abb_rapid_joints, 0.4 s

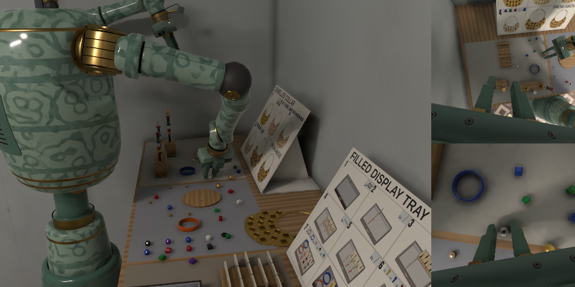R joints 76 42 -122 92 -101 23 -25, 431 -164 20, 17 47 -87, 93 -36 -1, 23. L joints 99 33 -79 81 -113 99 -41, 557 124 408, 19 -34 -92, -86 -50 0, 26. Torso joints 455. Base. Camera -505 -1140 591, 67 67 -32, 70 -71 -4
T_ROB_R: MoveAbsJ [75.5,42.1,-121.6,92.3,-101.2,22.7,-25.1], vmax, fine, tool0;
T_ROB_R: g_MoveTo 23.5;
T_ROB_L: MoveAbsJ [99.4,32.5,-79.2,80.8,-112.9,99.4,-40.7], vmax, fine, tool0;
T_ROB_L: g_MoveTo 26.4;
Set_torso [454.7];
Set_base [0.0,0.0,0.0];

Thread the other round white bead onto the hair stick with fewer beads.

T_ROB_R: MoveAbsJ [75.1,42.0,-121.5,91.7,-100.3,22.4,-26.3], vmax, fine, tool0;
